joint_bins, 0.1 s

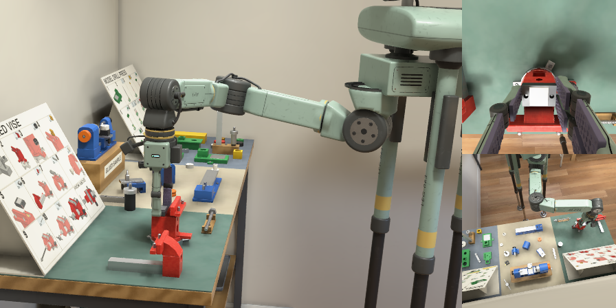R joints 30 97 -83 90 -82 97 76, 751 150 890, -1 0 -100, -26 -97 0, 43. Torso joints 619. Base. Camera 836 1540 1355, -17 -96 -24, -99 16 4

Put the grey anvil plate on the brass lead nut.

128 127 127 128 127 127 128 72 128 128 128 128
